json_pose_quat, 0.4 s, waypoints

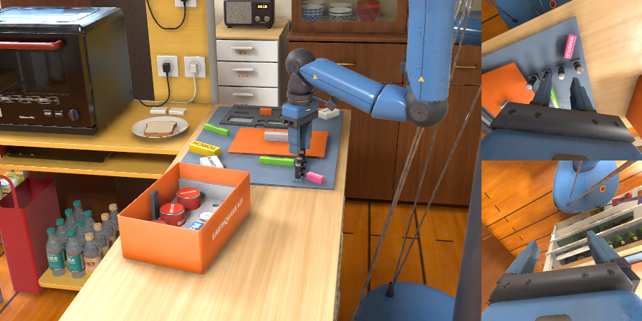R 145 -218 120, 0 0 -100, 0 100 0, 94. L 362 181 90, 0 0 -100, 28 96 0, 36. Base. Camera -119 1525 707, 40 -82 -42, -90 -43 -3
{"right": {"position": [0.145, -0.218, 0.120], "rotation": [0.000, 0.000, 1.000, -0.002], "gripper": 0.094}, "left": {"position": [0.362, 0.181, 0.090], "rotation": [0.000, -0.141, -0.990, 0.000], "gripper": 0.036}, "base": [0.000, 0.000, 0.000]}

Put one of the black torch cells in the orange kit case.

{"left": {"position": [0.362, 0.180, 0.048], "rotation": [0.000, -0.137, -0.991, 0.000], "gripper": 0.028}}
